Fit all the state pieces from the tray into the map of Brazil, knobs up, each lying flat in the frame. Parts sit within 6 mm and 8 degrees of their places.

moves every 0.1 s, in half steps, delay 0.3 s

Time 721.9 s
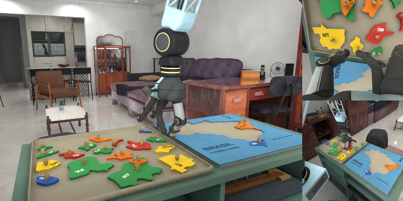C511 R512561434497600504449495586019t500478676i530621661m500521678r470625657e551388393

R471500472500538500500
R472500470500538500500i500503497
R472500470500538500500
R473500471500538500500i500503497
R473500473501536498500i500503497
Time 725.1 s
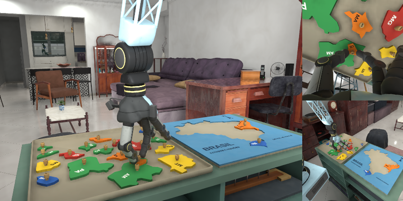C511 R490571412503600505554494584016t500479676i530624657m500519678r470625657e520400365

Rt500501499m500498499
Rt500504498i500496503m500492497r500498502
Rt500509496i500493506m500485494r500494506
Rt500510496i500492506m500484493r500491508
R500496500t500511496i500492506r500492507
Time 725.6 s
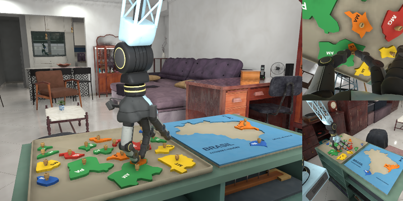C511 R490571412503600505554494584009t500483676i530624657m500516678r470625657e520399365

R500486500i500492506m500485494r500492506
R500476500i500492505r500492506
R500468500i500492505r500494504
R505466506500496500500i500492505
R516474517500488500500i500492505
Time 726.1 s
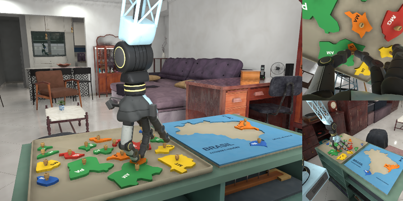C511 R490570412503600505554494584006t500484675i530614665m500514677r470614666e520399365

R532484533500478500500i500492505r500497502
R553494552498470499500i500491504r500496503
R568498565498464499500
R572500571500462500500i500495502r500499500
R570498570500462500500r500503498
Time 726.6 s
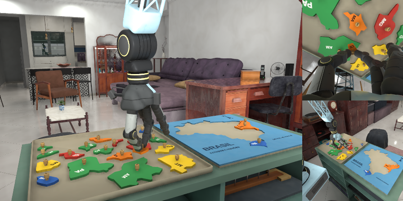C511 R495563417502600505544494590006t500485675i530601673m500514677r470607671e528393369

R571500568500462500500
R572500571500462500500
R573500569500462500500
R573498569500462500500
R573498569500462500500
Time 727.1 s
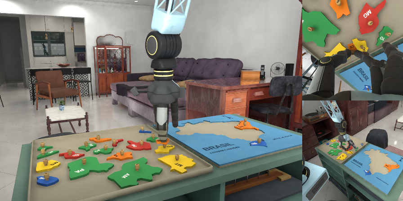C511 R512563434501600505513495599006t500485675i530595676m500514677r470604673e540391385

R572500571500462500500
R570500570500462500500
R570500570500462500500
R571498568502462501500
R573500569499462502500
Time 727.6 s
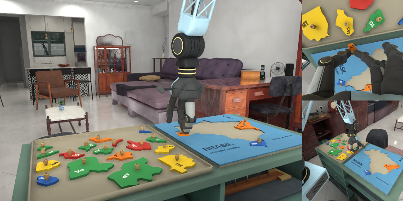C511 R533563454499600505473495596006t500485675i530594676m500514677r470606672e562391406

R570500570499462502500
R572500571500462500500
R571498568502462501500
R571500568502462501500
R572500571500462500500
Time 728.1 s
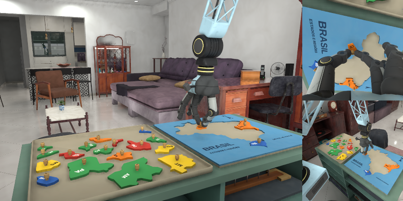C511 R552563473496600504441495580006t500485675i530594676m500514677r470606672e583394419

R570500570500462500500
R571500568500462500500
R570500570500462500500
R570500570500462500500
R570500570502464501500
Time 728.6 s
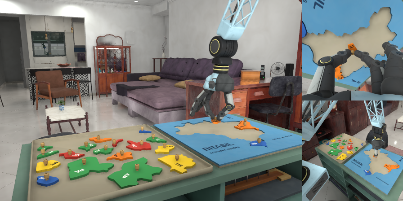C511 R571563492495600502416495554006t500485675i530594676m500514677r470606671e604401429

R571500568502464501500e576542526
R568504565500462500500e571546526
R563510561500462500500e557548524
R549514551502466501500
R534512534502474501500
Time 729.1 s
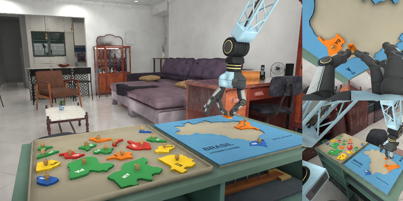C511 R590563510494600500402494521006t500485675i530594676m500514677r470606671e624411436

R521508519500482500500
R508504509
R502502501503498499500
R500498500503500499500
hold
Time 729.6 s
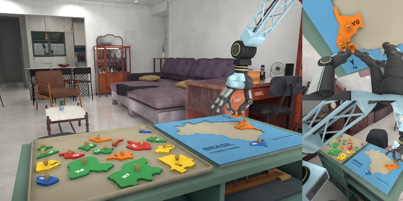C511 R600566520494600498400494496006t500485675i530594676m500514677r470606671e631419440

R500506500
R502520501500502500500
R502530501
R500528500501502503500
R500520500
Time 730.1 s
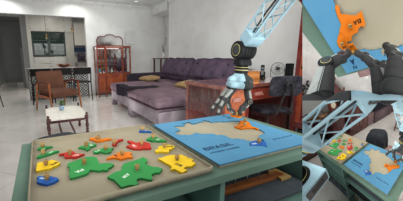C511 R601567520495600499400494496006t500485675i530594676m500514677r470606671e631420440

R503512499500502500500
R502508501500504500500
R501502503500508500500
R504500501500508500500
hold
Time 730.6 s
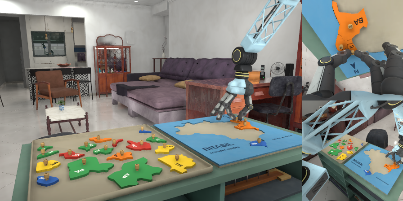C511 R601573521494600499400494498006t500485675i530594676m500514677r470606671e631423442

hold
hold
Rt500507497m500489495r500501499
Rt500502499m500497499
Rt500499500m500501500r500501500
hold
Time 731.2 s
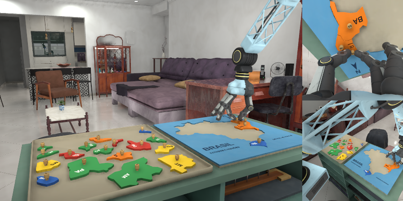C511 R601573521493600500400494502006t500485675i530594676m500514677r470606672e631423442

Rt500499500
Rt500499500m500500499
Rt500496500m500503500r500499501
Rt500495500m500505500
Ri500502499m500504500r500501500
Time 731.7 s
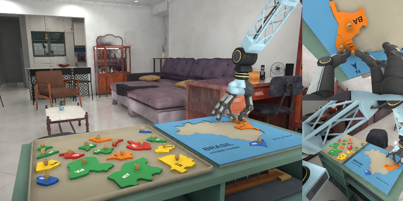C511 R601573521493600500400494502010t500483675i530594676m500516678r470606671e631423442

Ri500515492m500502500r500510493
R500496500i500520489r500512491
R500484500i500518490r500511492
R498470499500502500500t500499500i500512492r500509492
R489462495500508500500i500509493r500509493
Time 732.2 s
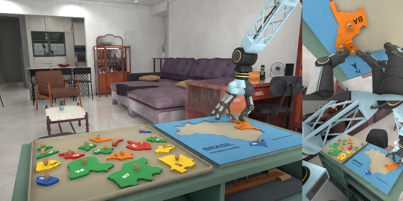C511 R601573521494600500400494502019t500478675i530606670m500520678r470612668e631423442

R476464490500516500500i500508494r500508493
R448472480500524500500i500506495r500509492
R422484469498528499500i500504497r500505496
R403492463501530498500i500502498r500505496
R397498460501530498500
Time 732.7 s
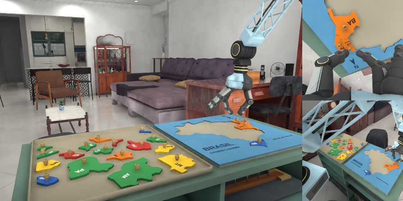C511 R598565520493600500401493511020t500477676i530622660m500520678r470620662e629417439

R394498457500528500500
R394500457500528500500
R394500458500530500500
R392500458500530500500r500502498
R393498460500530500500
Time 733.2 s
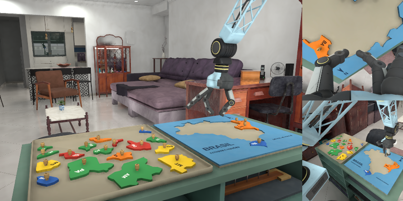C511 R569564508494600502409494540020t500477676i530624657m500520678r470623658e605409435

R394498458500528500500
R392500458500528500500
R392500458500530500500r500503497
R394500458500530500500
R394500458500528500500
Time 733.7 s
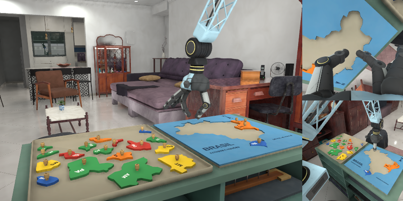C511 R540563497495600504423494564020t500477676i530624657m500520678r470623659e581406429

R394500458500528500500
R394500458500530500500e426508469
R392500458500530500500e427512467
R394500458500528500500e423514464
R392500458500528500500e423516459
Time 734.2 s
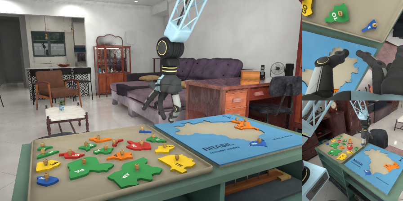C511 R511564486497600505444494583020t500477676i530624657m500520678r470622659e558407421

R394500458500530500500e423518457
R394500458499530502500
R394498458502530501500
R394500458502528501500
R392500458500528500500
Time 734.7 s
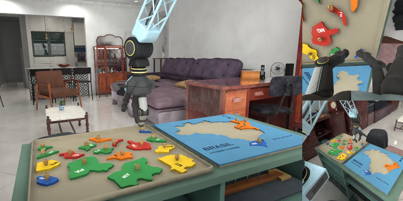C511 R482564475498600505469495595020t500477676i530624657m500520678r470622659e538412410

R395500461500530500500
R394500458502530501500
R394500457502528501500
R394500458499528502500
R393500460499530502500
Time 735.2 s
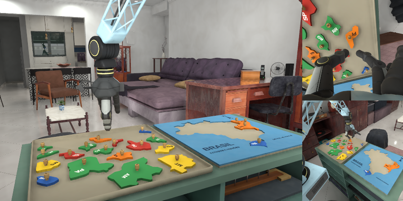C511 R456564465500600505494495600020t500477676i530624657m500520678r470622659e523420401

R393502460500530500500
R394504458502528501500
R397510460502528501500
R406512464499528502500
R421514471499528502500
